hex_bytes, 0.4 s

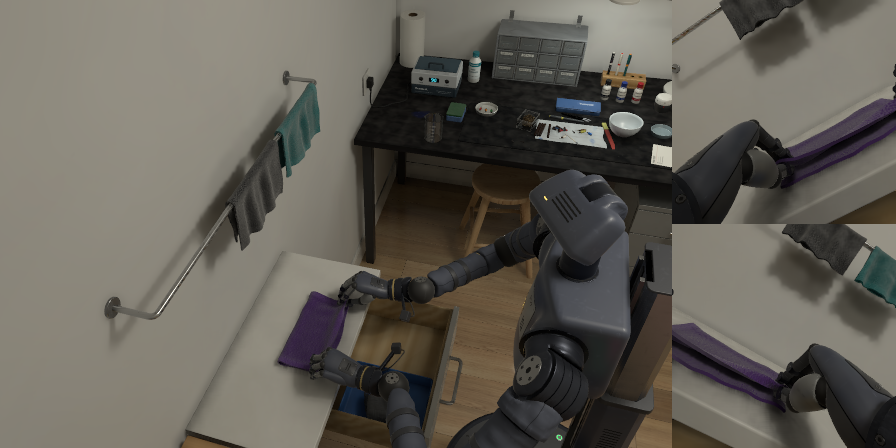R -54 1297 1090, -72 69 6, -67 -71 22, 0, tips 16 40 125, 22 53 126, 4 49 126, -13 47 122, -27 49 109. L -119 1298 889, -61 69 38, 67 71 -22, 0, tips 15 -40 125, 22 -52 126, 5 -51 126, -13 -46 122, -28 -49 110. Base. Camera 1458, -4 68 74, 100 6 0

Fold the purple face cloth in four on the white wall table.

7F97D082491F7F382FFFF80080080080080080080080080080080080080080080080583280F6D87FA7D4FFF800800800800800800800800800800800800800800800800800800
